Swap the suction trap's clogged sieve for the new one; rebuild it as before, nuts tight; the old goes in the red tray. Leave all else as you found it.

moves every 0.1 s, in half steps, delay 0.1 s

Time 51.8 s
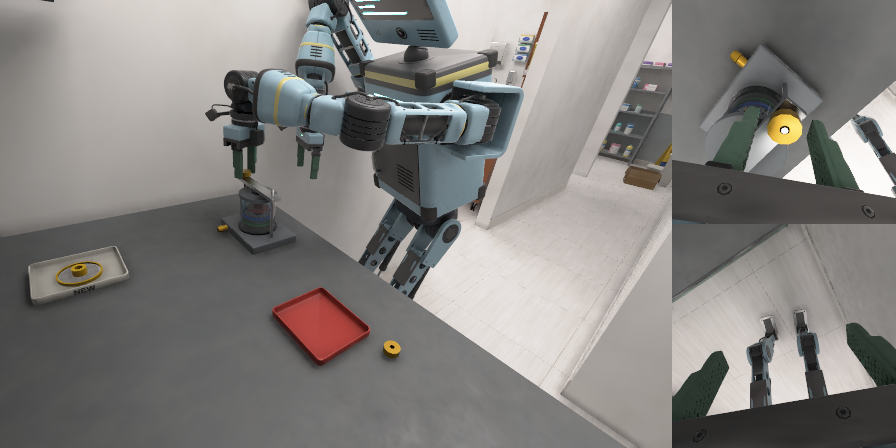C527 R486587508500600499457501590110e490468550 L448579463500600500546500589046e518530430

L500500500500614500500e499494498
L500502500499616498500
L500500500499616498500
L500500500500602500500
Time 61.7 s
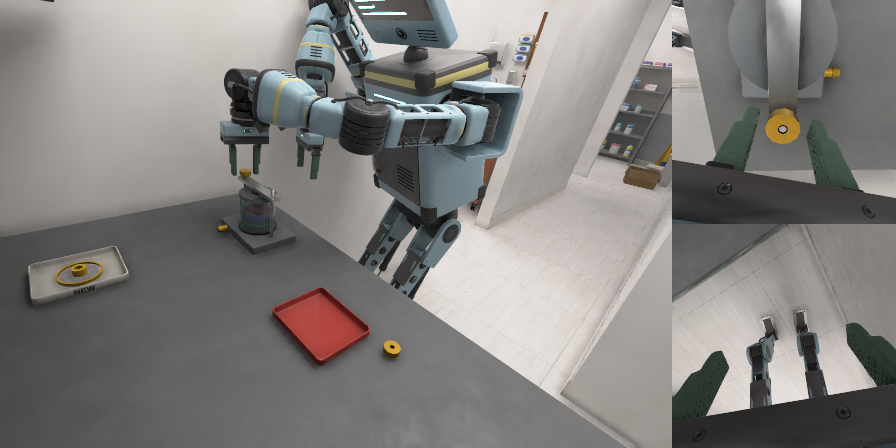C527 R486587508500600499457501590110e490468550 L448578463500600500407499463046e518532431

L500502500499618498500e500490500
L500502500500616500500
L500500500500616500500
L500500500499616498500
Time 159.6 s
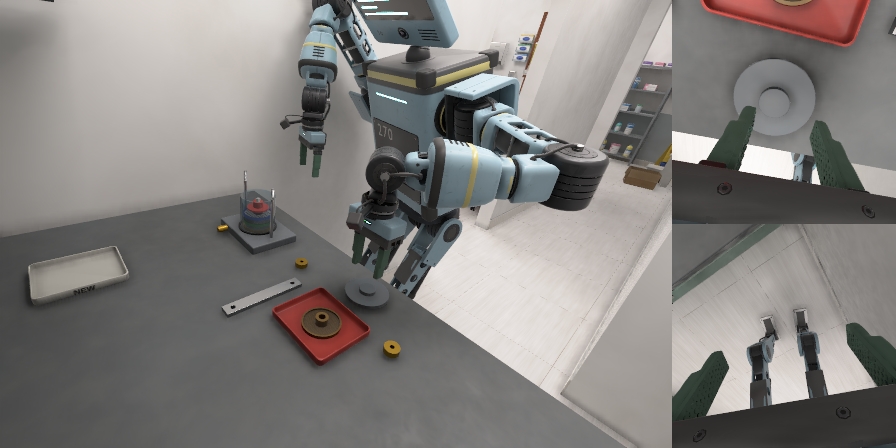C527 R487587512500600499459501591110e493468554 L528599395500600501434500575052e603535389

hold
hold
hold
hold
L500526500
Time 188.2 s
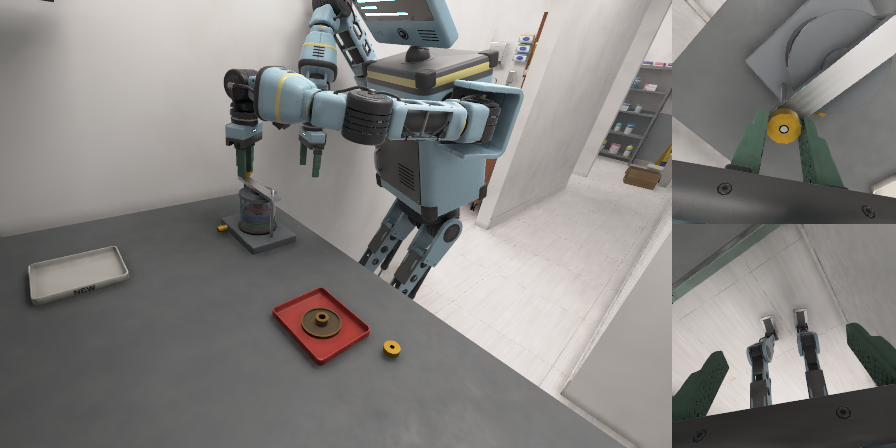C527 R487587512500600499459501591110e493468555 L448578463500600500479500402033e519528432

hold
L502500499498492501511
L502500499498450501500
L500500500500406500500
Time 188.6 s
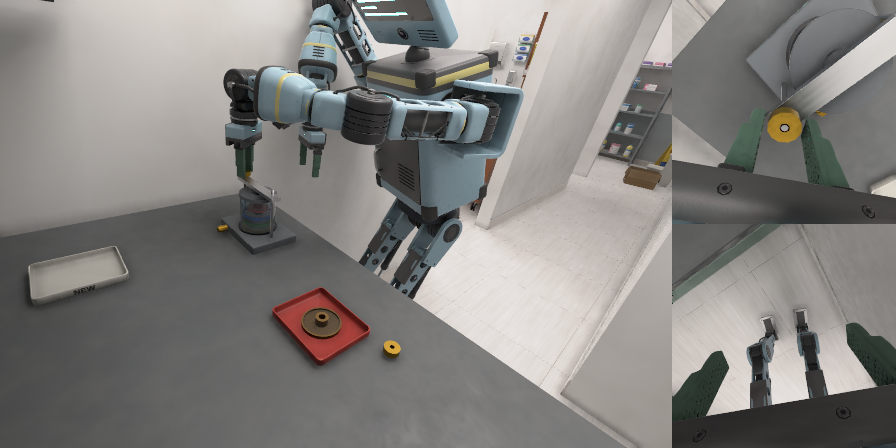C527 R487587512500600499459501591110e493468555 L448578463500600500481500402042e519528432

L500502500501388502500e500498500
L500500500501384502500
L500498500500384500500
L500502500500384500500e498502501
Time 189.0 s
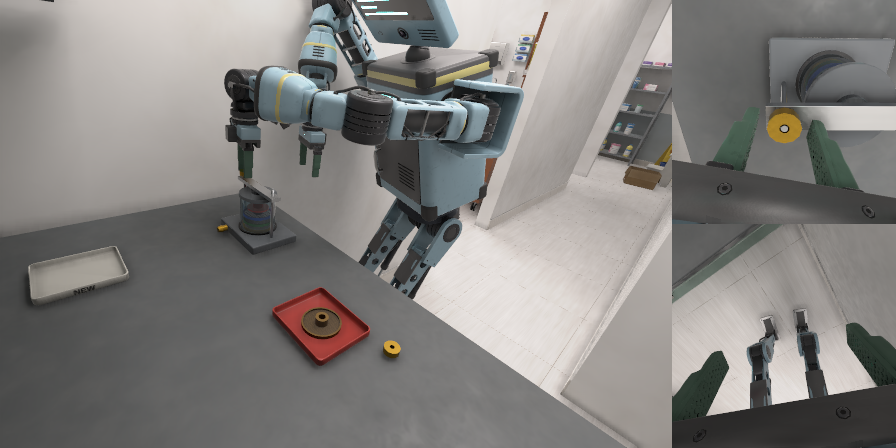C527 R487587512500600499459501591110e493468554 L448578463500600500565500424046e519528432

L500500500501386502500
L500500500501384502500
L500500500500384500500e499498503
L500500500500384500500
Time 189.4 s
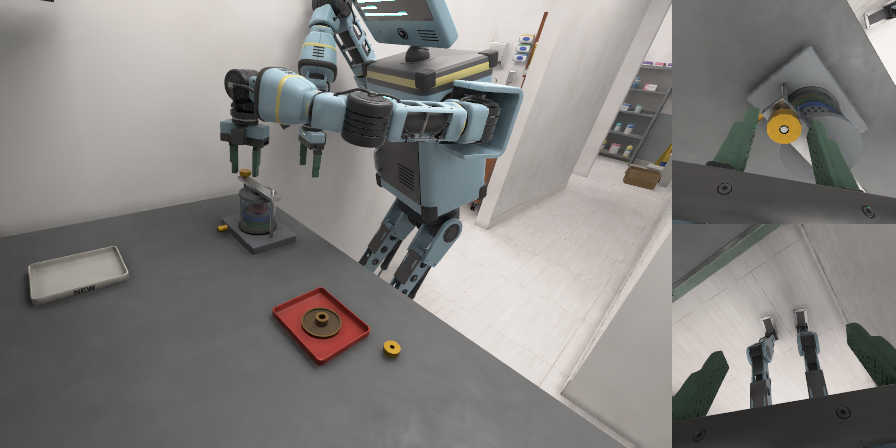C527 R487587512500600499459501591110e493468555 L448578463499600500600501491046e519529431

L500498500500384500500
L500500500500382500500
L500500500500384500500e500498500
L500502500501384502500
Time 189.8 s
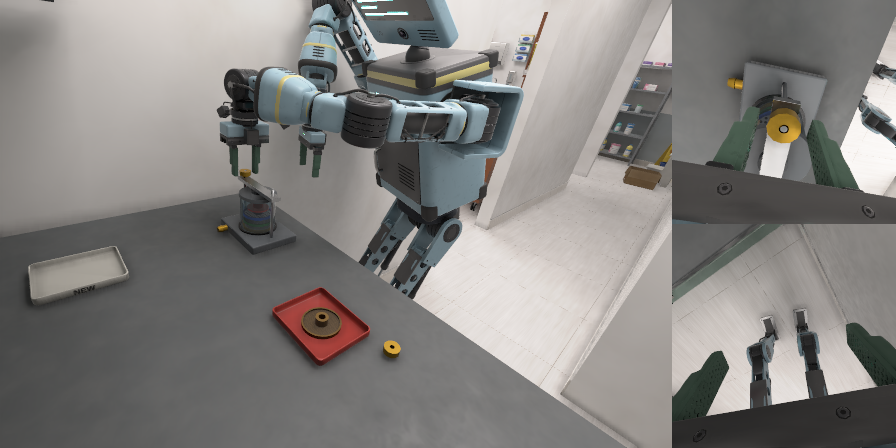C527 R487587512500600499459501591110e493468554 L448578463500600500570500572046e519529432

L500500500501384502500
L500498500500384500500
L500500500500382500500e499498503
L500500500500388500500
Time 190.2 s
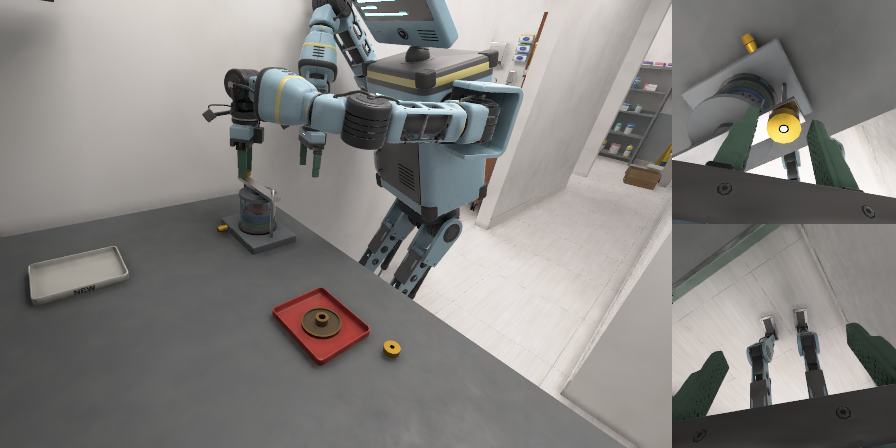C527 R487587512500600499459501591110e493468555 L448578463500600500488500599046e519530432

L500500500501410502500
L500502500501438502460
L500500500500468500460
L500500500500490500460
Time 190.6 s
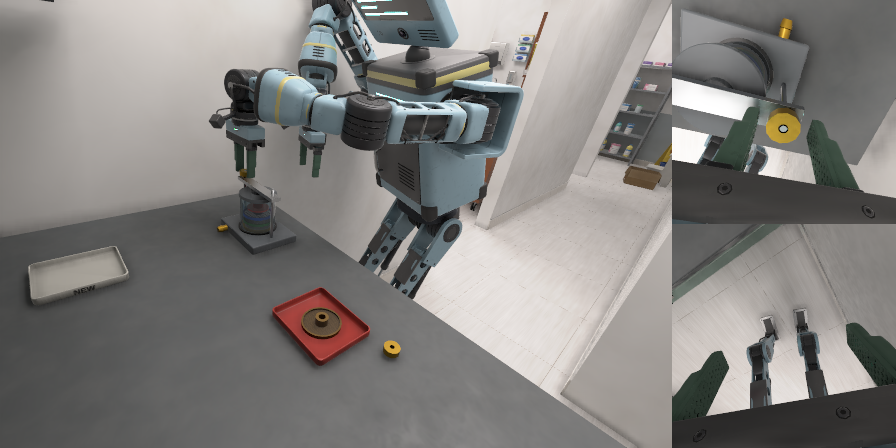C527 R487587512500600499459501591110e493468554 L448578463500600500429500570042e519530432

L500500500500500500472
L500500500500510500500
L500500500500548500500
L500500500500588500500e499492498
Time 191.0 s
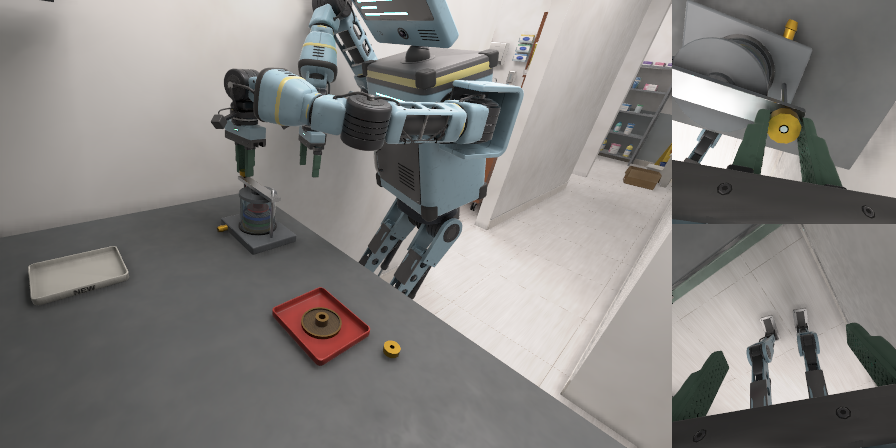C527 R487587512500600499459501591110e493468554 L448578463500600500427500569027e519530432

L500500500500606500500
L500500500499610498500
L500500500499610498500
L500500500499610498500e500494500
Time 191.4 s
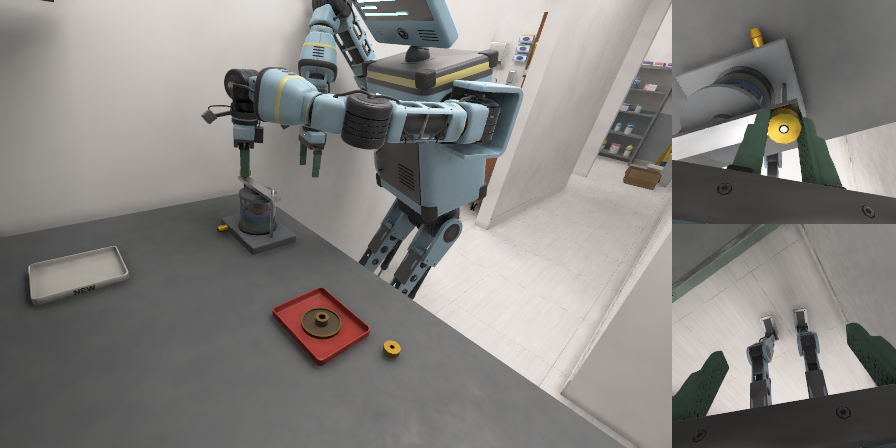C527 R487587512500600499459501591110e493468555 L448578463500600500493500600027e519530432

L500500500499610498500
L500500500499610498500
L500500500499610498500
L500500500499610498500e501492502
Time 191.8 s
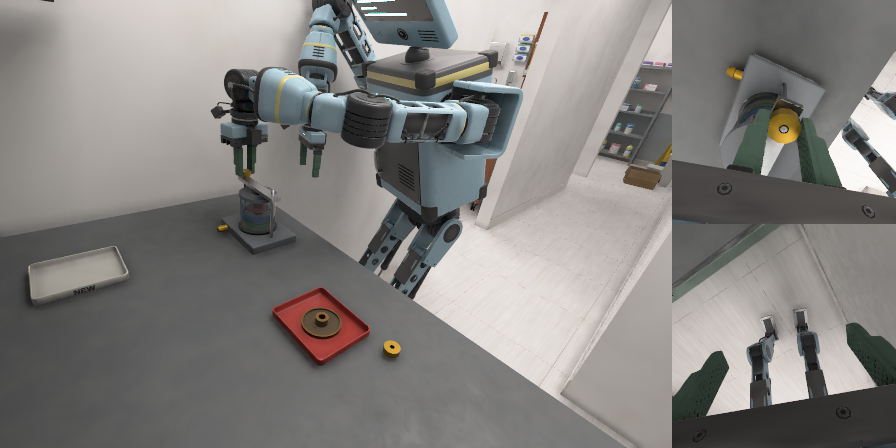C527 R487587512500600499459501591110e493468555 L448578463500600500569500572027e519529431

L500500500499610498500
L500500500499610498500
L500500500497612499500
L500500500497610499500e501494502
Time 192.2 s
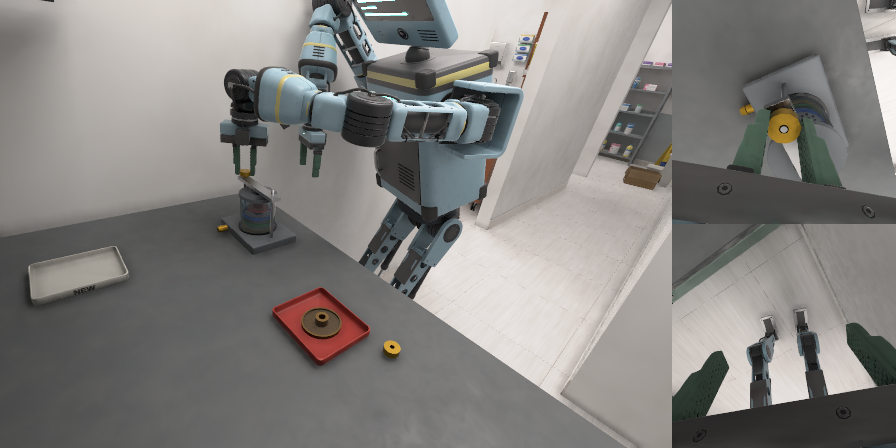C527 R487587512500600499459501591110e493468555 L448578463500600501600500497027e519529432

L500500500499608498500
L500500500499610498500
L500500500499610498500
L500500500499610498500e500494500
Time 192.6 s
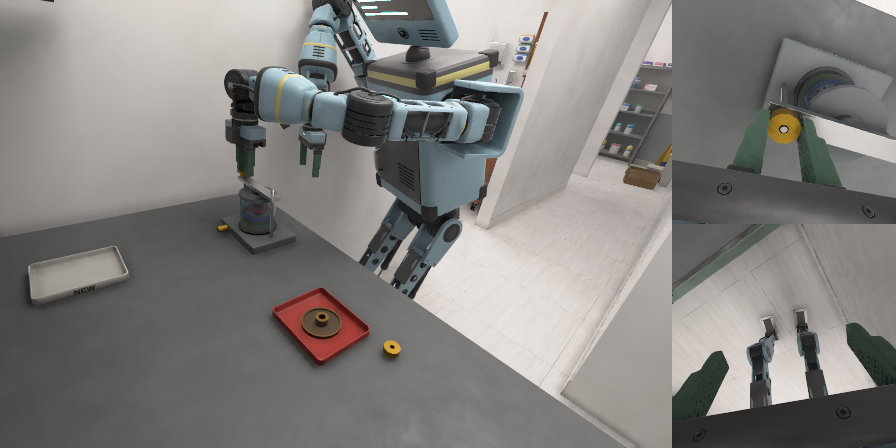C527 R487587512500600499459501591110e493468554 L448578463500600500565500424027e519529432

L500500500497610499500
L498500501498602501500
L498500501500564500500
L498500501500524500500
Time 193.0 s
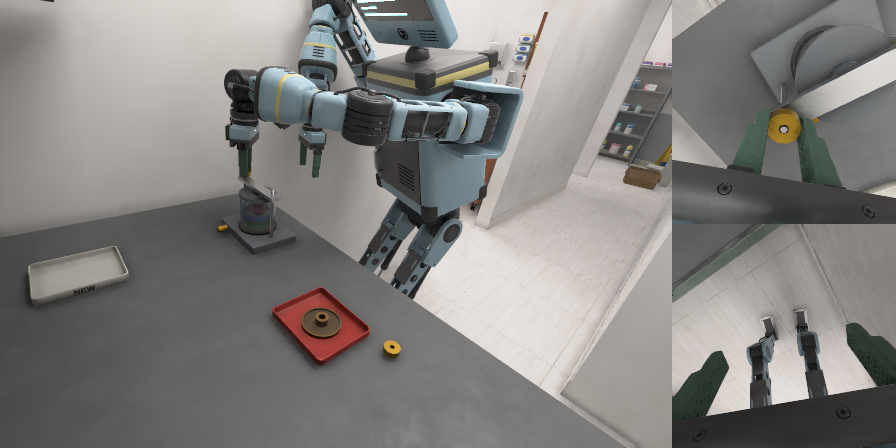C527 R487587512500600499459501591110e493468555 L448578463500600500489500401027e519528431

hold
hold
L498500501498498501510
L498500501498498501508
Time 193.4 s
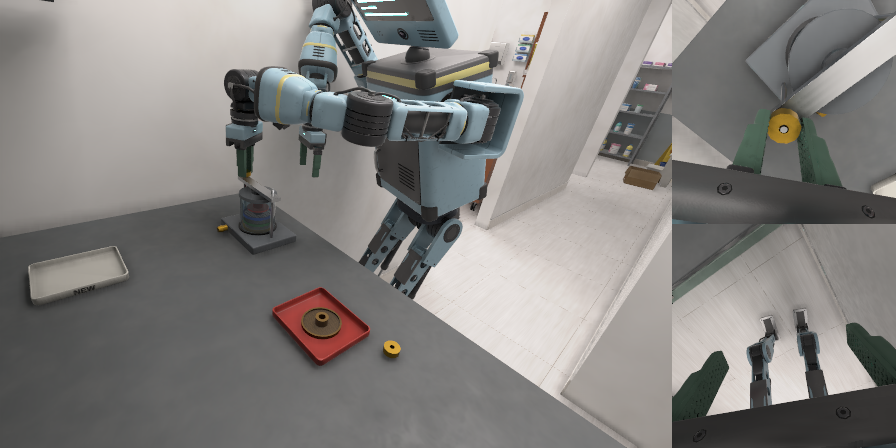C527 R487587512500600499459501591110e493468555 L448578463500600501478500402027e519528431

hold
L500502500500500500500
L502500499500492500511
L502500499500450500500e500496500
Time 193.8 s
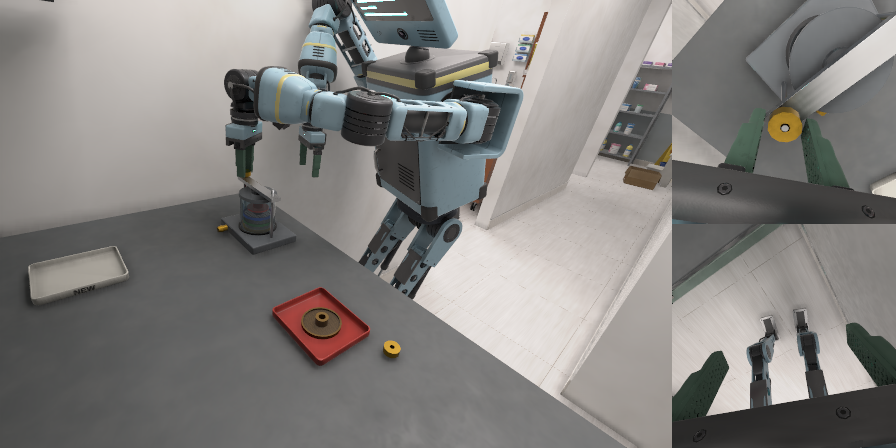C527 R487587512500600499459501591110e493468555 L448578463500600500479500402035e519528432

L500500500500408500500
L500500500500388500500
L500502500500384500500e500500500
L500500500501384502500
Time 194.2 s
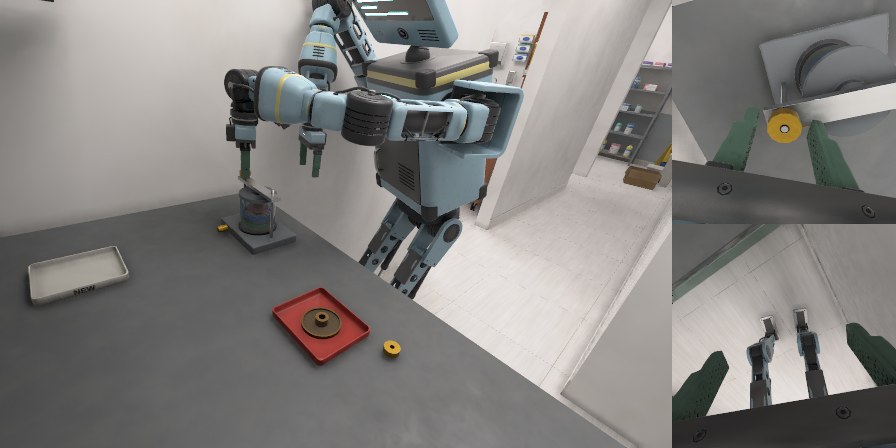C527 R487587512500600499459501591110e493468555 L448578463500600500536500407046e519529432

L500498500501382502500
L500500500500382500500e501500502
L500500500500384500500
L500500500500384500500
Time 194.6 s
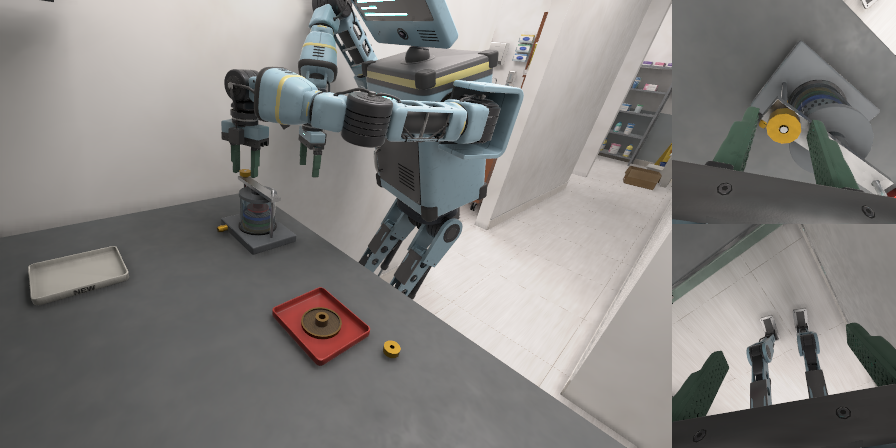C527 R487587512500600499459501591110e493468555 L448578463500600500595500470046e519529432

L500502500500384500500e500502500
L500500500500384500500
L500498500501384502500
L500498500501384502500e502500499
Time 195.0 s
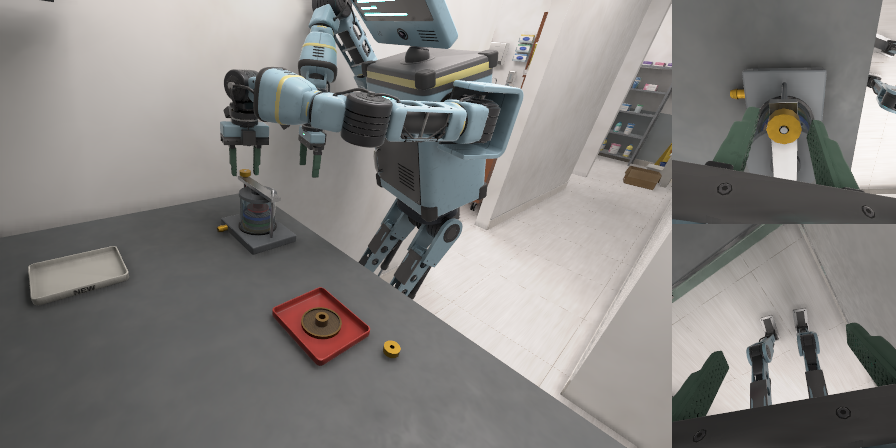C527 R487587512500600499459501591110e493468555 L448578463500600500584500554046e519529432

L500500500500384500500
L500500500500384500500
L500504500500382500500e500502500
L500500500500382500500
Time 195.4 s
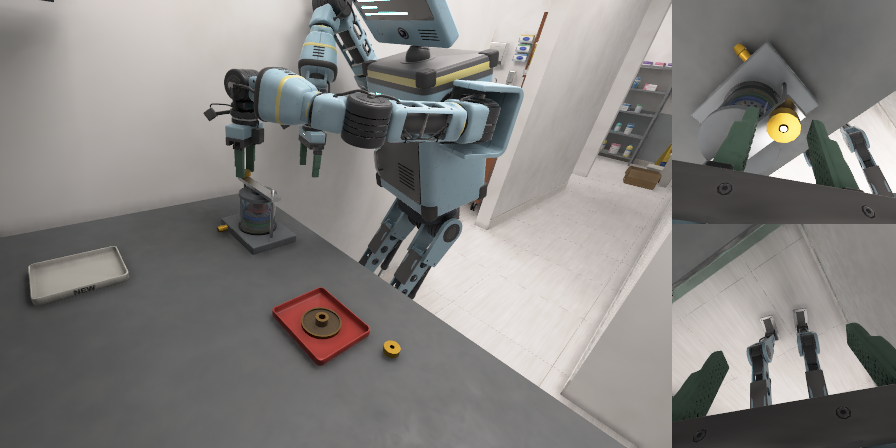C527 R487587512500600499459501591110e493468554 L448578463500600500500500600046e519530432

L500498500501388502500
L500500500501410502500
L500500500500438500460
L500500500500468500460
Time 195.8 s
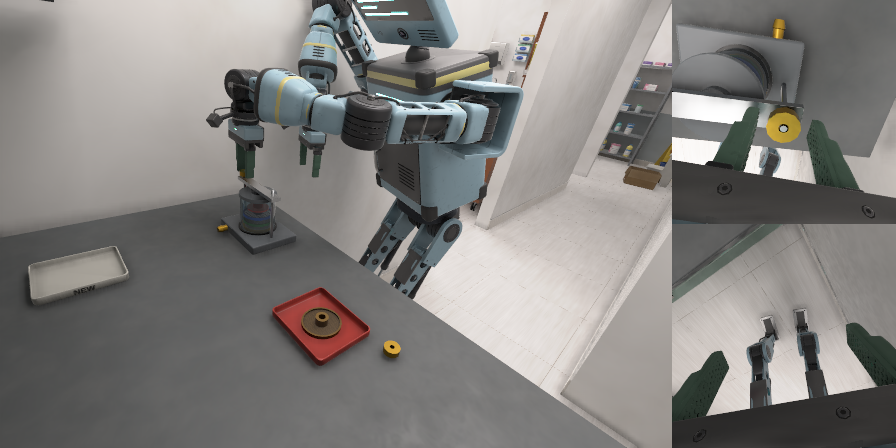C527 R487587512500600499459501591110e493468555 L448578463500600500436500577046e519531432

L500500500500490500460
hold
hold
hold
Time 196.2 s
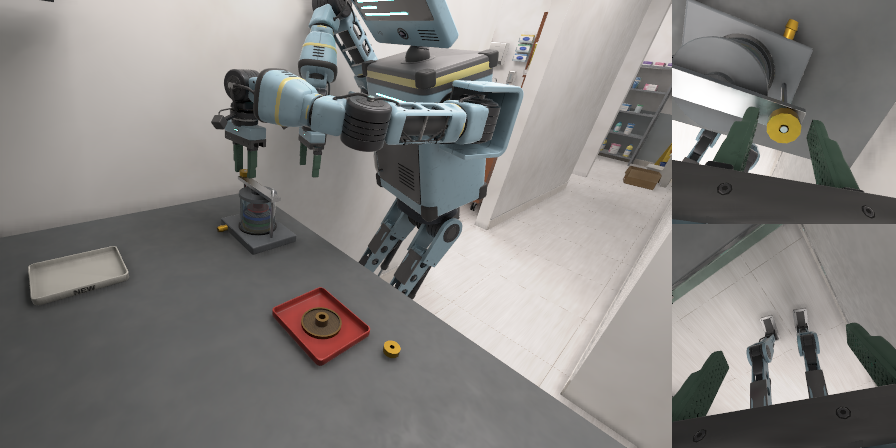C527 R487587512500600499459501591110e493468555 L448578463500600500426500567046e519531432

L500500500500500500461
hold
L500500500500508500500e500492500
L500500500500546500500e499490498
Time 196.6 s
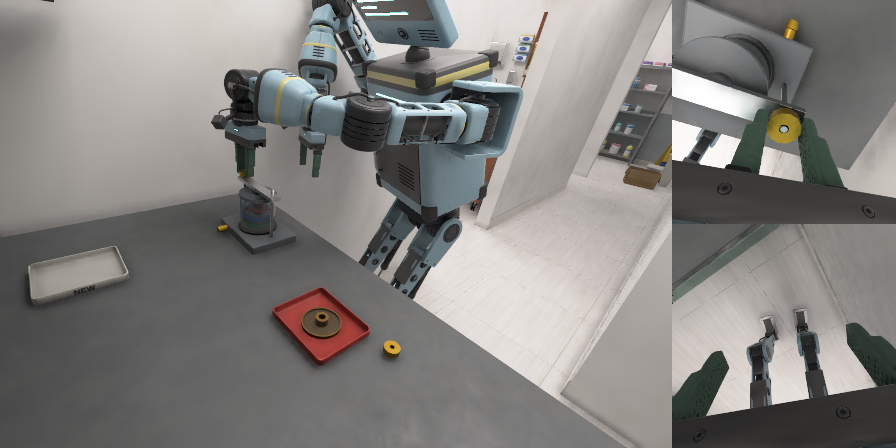C527 R487587512500600499459501591110e493468555 L448578463500600500426500567029e519531432

L500500500500588500500
L500500500500606500500
L500500500499610498500
L500500500499610498500e499494503
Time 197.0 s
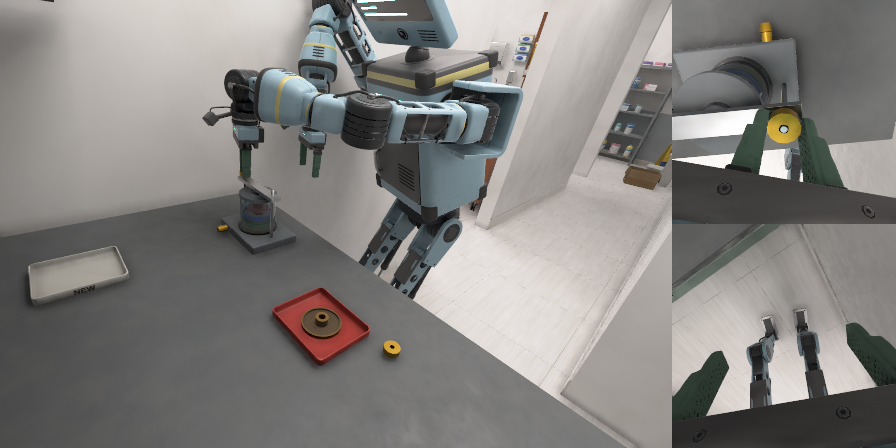C527 R487587512500600499459501591110e493468555 L448578463500600500473500596029e519530431

L500500500499610498500
L500500500500610500500
L500500500500610500500
L500500500500610500500e500492500
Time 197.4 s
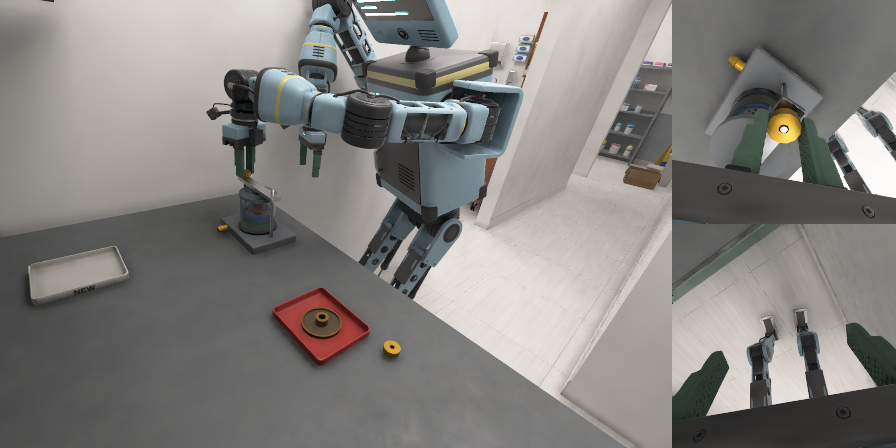C527 R487587512500600499459501591110e493468555 L448578463500600500553500585029e519530432

L500500500499610498500
L500500500499610498500
L500500500500610500500
L500500500500610500500
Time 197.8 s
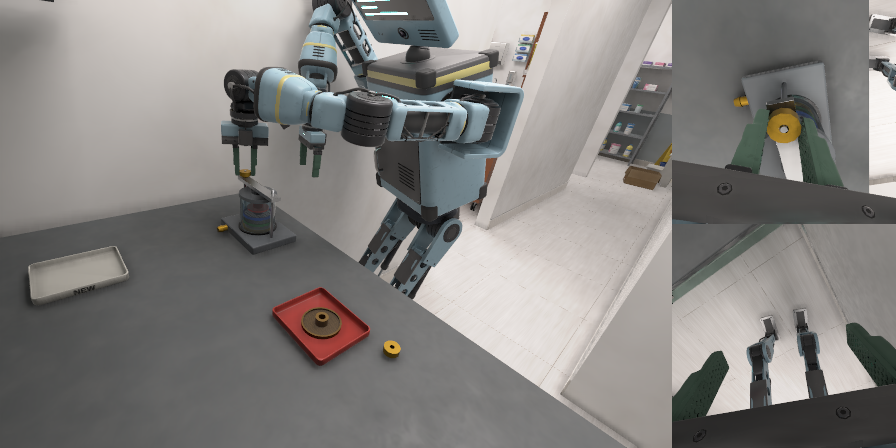C527 R487587512500600499459501591110e493468554 L448578463500600500599500517029e519529432

L500500500500608500500e499494498
L500500500500610500500
L500500500499610498500
L500500500499612498500
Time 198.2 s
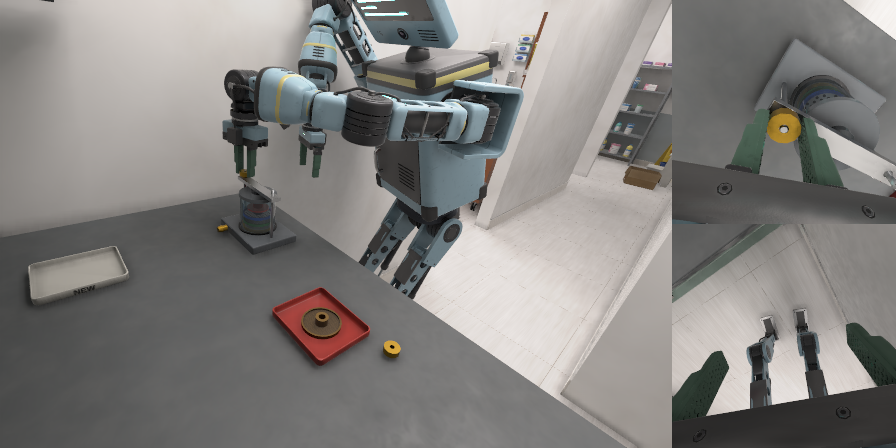C527 R487587512500600499459501591110e493468555 L448578463500600500579500439029e519528431

L500500500499612498500e501494502
L500500500499610498500
L500500500499602498500
L500500500500564500500
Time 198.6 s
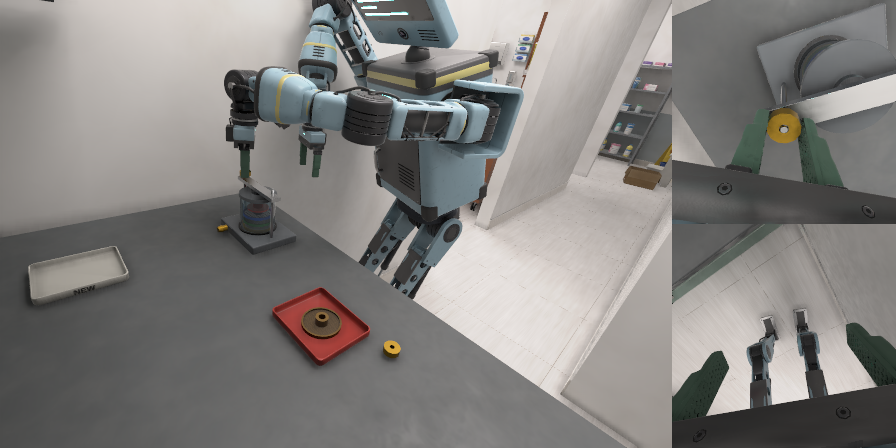C527 R487587512500600499459501591110e493468555 L448578463500600500508500400029e519528432

L500500500500522500500
hold
hold
L500500500500500500510
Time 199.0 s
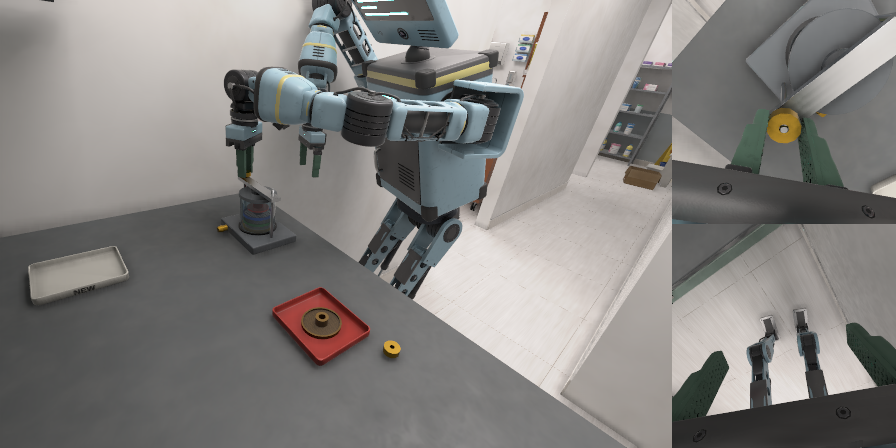C527 R487587512500600499459501591110e493468555 L448578463500600500479500402029e519528432

L500500500500500500506
hold
hold
L500500500500492500511
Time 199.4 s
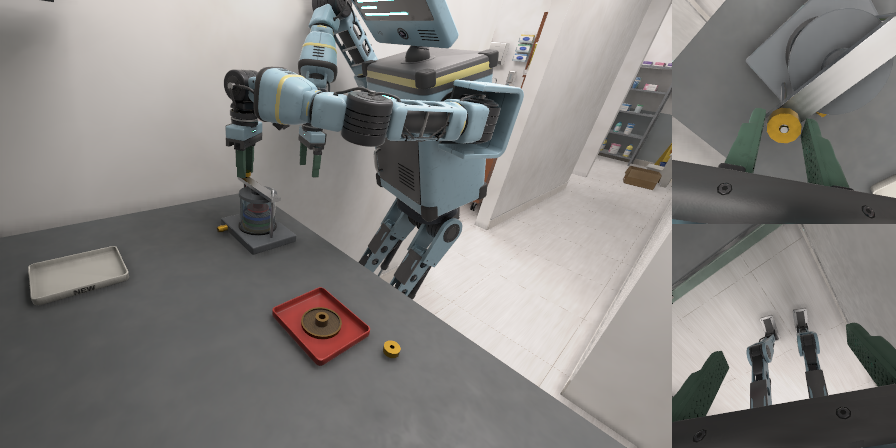C527 R487587512500600499459501591110e493468555 L448578463500600500479500402035e519528432

L500500500500450500500e500494500
L500500500500406500500
L500500500498388501500
L500502500500386500500
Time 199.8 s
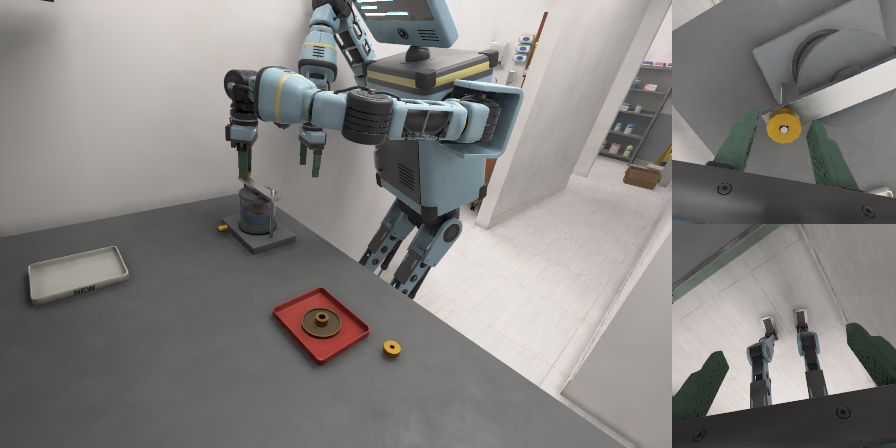C527 R487587512500600499459501591110e493468555 L448578463500600500516500401046e519528432

L500500500500382500500e500498500
L500500500500382500500
L500498500500384500500
L500500500500386500500
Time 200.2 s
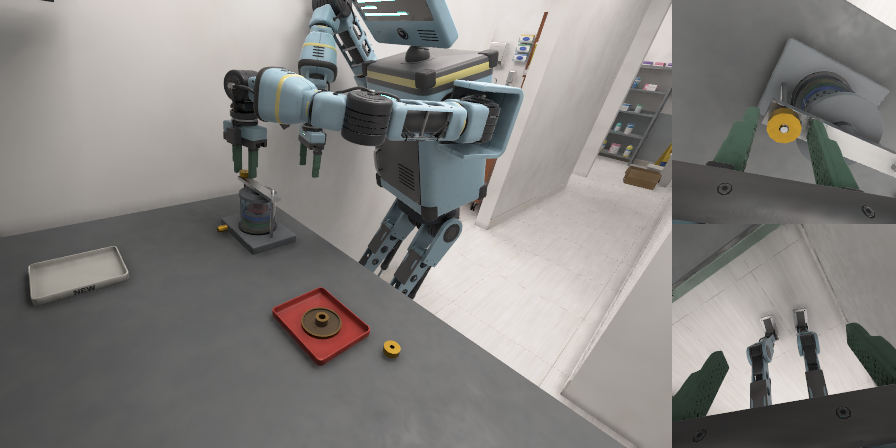C527 R487587512500600499459501591110e493468555 L448578463500600500591500459046e519529432

L500500500498384501500e500498500
L500500500498384501500
L500498500501382502500
L500500500501384502500e502500499
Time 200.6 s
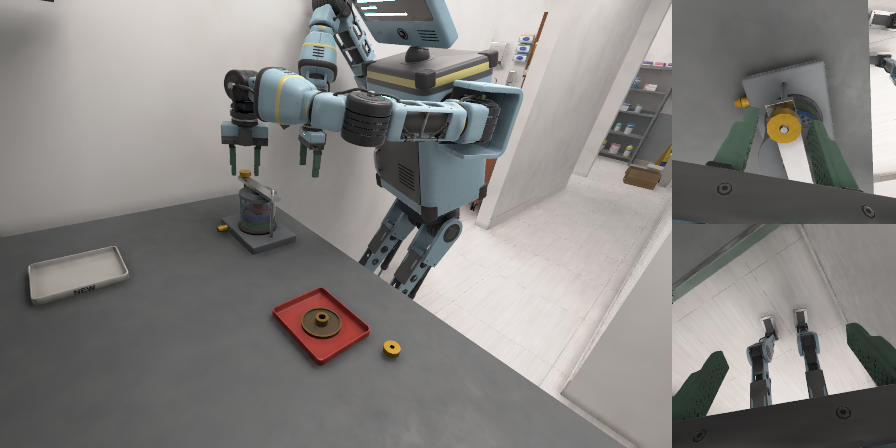C527 R487587512500600499459501591110e493468555 L448578463500600500594500535046e519529432

L500500500500384500500
L500500500500384500500
L500502500500384500500e500504500
L500500500501384502500
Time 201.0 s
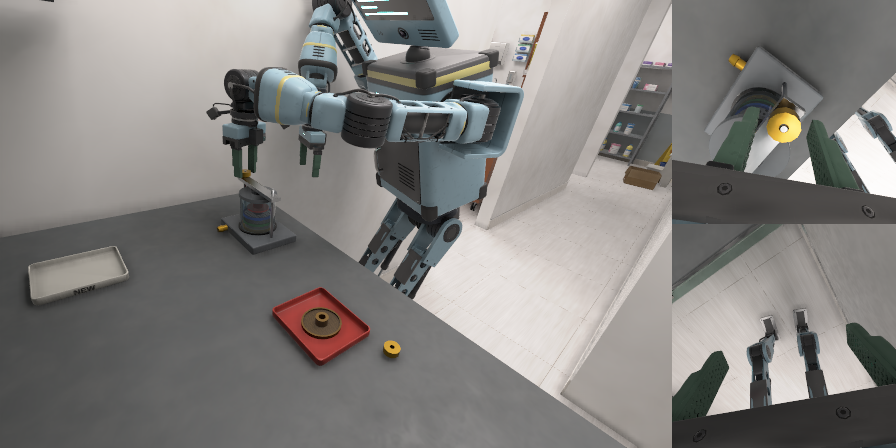C527 R487587512500600499459501591110e493468554 L448578463500600500533500595046e519530432

L500500500501384502500
L500500500500388500500e500500500
L500500500500410500500
L500500500500440500460
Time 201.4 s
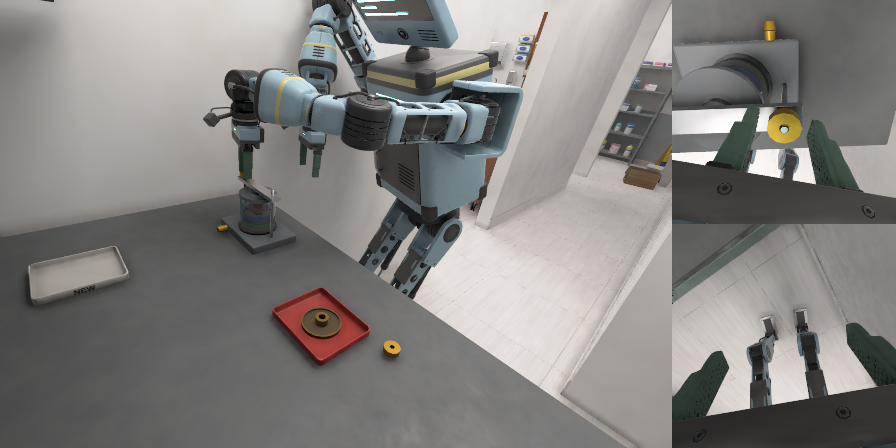C527 R487587512500600499459501591110e493468555 L448578463500600500441500581046e519530432

L500500500500468500460
L500500500500490500461
hold
L500500500500508500500
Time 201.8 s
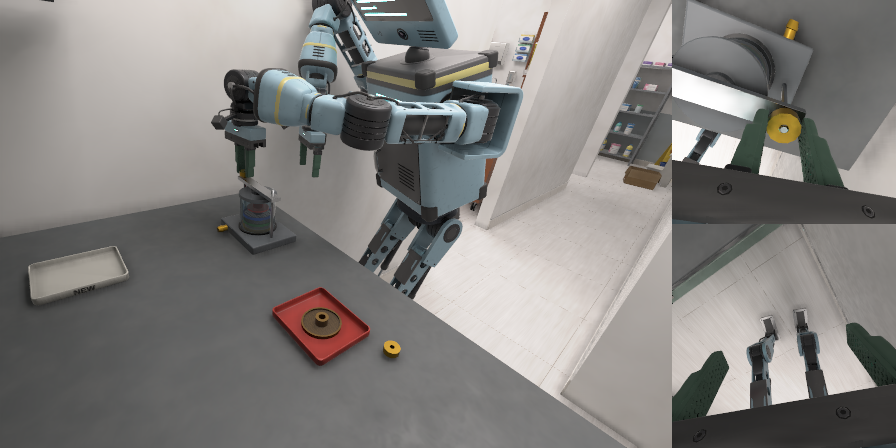C527 R487587512500600499459501591110e493468555 L448578463500600500426500567029e518530432

L500500500500546500500
L500500500500588500500
L500500500500608500500e502492499
L500500500500610500500
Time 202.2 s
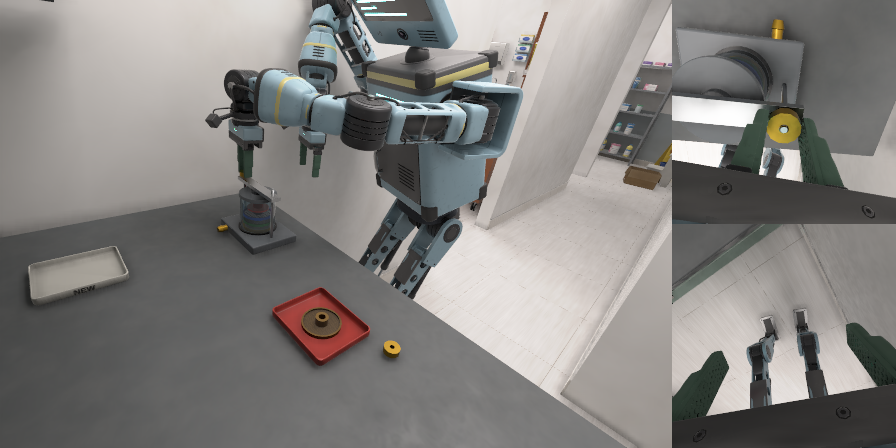C527 R487587512500600499459501591110e493468555 L448578463500600500453500588029e519531432

L500500500499608498500
L500500500499608498500
L500500500500610500500e499494498
L500500500500612500500
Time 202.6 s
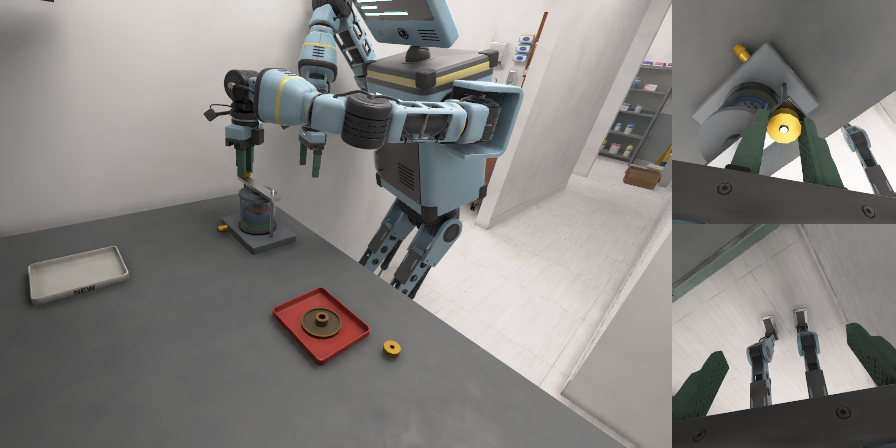C527 R487587512500600499459501591110e493468554 L448578463500600500533500594029e519530432

L500500500499612498500
L500500500499610498500
L500500500500608500500e500494500
L500500500500608500500
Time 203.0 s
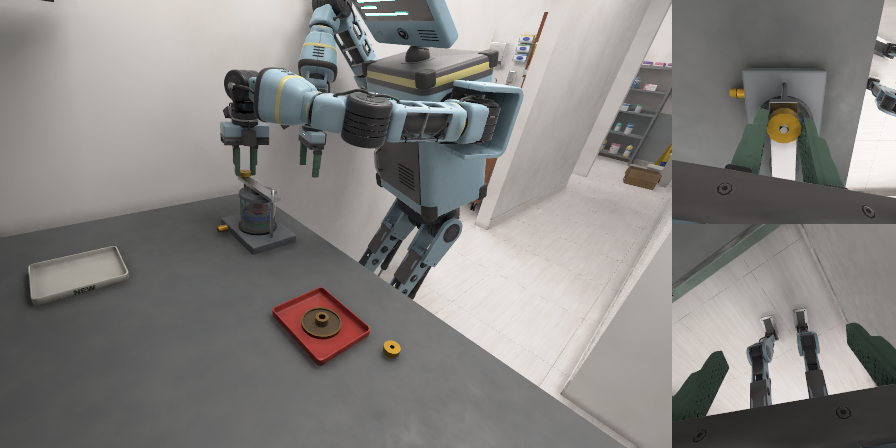C527 R487587512500600499459501591110e493468555 L448578463500600500593500537029e519529432

L500500500499610498500
L500500500499612498500
L500500500499610498500e500496500
L500500500499610498500
